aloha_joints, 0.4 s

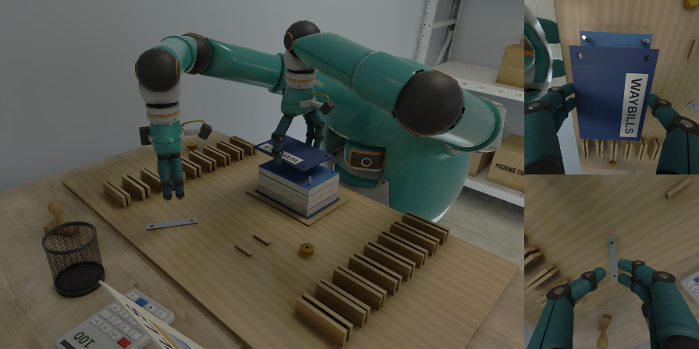R joints 129 51 -83 72 107 -97 -10, 592 -126 98, -3 0 -100, 51 86 -1, 16, tips 0 -17 145, 12 17 146, -12 16 146. L joints 135 38 -66 112 -65 95 107, 327 -40 128, -1 0 -100, 100 0 -1, 99, tips 0 59 146, 12 -58 147, -12 -58 147. Torso joints 375. Base. Camera 962 488 512, -62 -62 -48, -71 70 2
[2.353, 0.665, -1.153, 1.953, -1.134, 1.657, 1.867, 0.79, 0.000, 0.059, 0.146, 0.012, -0.058, 0.147, -0.012, -0.058, 0.147, 2.247, 0.898, -1.441, 1.253, 1.875, -1.686, -0.177, 0.13, 0.000, -0.017, 0.145, 0.012, 0.017, 0.146, -0.012, 0.016, 0.146, 0.375, 0.000, 0.000, 0.000]

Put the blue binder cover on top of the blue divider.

[2.353, 0.665, -1.153, 1.953, -1.134, 1.657, 1.867, 0.67, 0.000, 0.038, 0.147, 0.012, -0.041, 0.148, -0.012, -0.042, 0.148, 2.239, 0.911, -1.440, 1.282, 1.847, -1.658, -0.198, 0.16, 0.000, -0.020, 0.146, 0.012, 0.020, 0.147, -0.012, 0.019, 0.147, 0.375, 0.000, 0.000, 0.000]
